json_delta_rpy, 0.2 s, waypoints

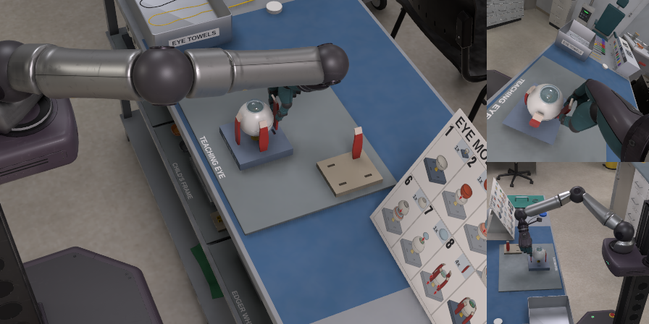R 568 -103 94, -19 -1 -98, 3 100 -1, 8, tips 15 29 124, 16 60 126, 7 45 63, -10 42 56, -22 42 51. Base. Camera 33 -1201 1295, 26 61 -75, 92 -39 -1

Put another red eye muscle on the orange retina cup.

{"arm": {"position": {"x": -1.8, "y": 1.0, "z": -6.7}, "rotation": {"roll": 0.0, "pitch": 0.0, "yaw": -0.1}, "grip": 0.00, "thumb": {"thumb_x": 0.9, "thumb_y": 14.8, "thumb_z": -4.0}, "index": {"index_x": 2.4, "index_y": -14.8, "index_z": -5.0}, "middle": {"middle_x": 0.0, "middle_y": 0.1, "middle_z": 0.0}, "ring": {"ring_x": -0.1, "ring_y": 0.2, "ring_z": -0.1}, "little": {"little_x": 0.7, "little_y": -0.8, "little_z": 0.3}}}
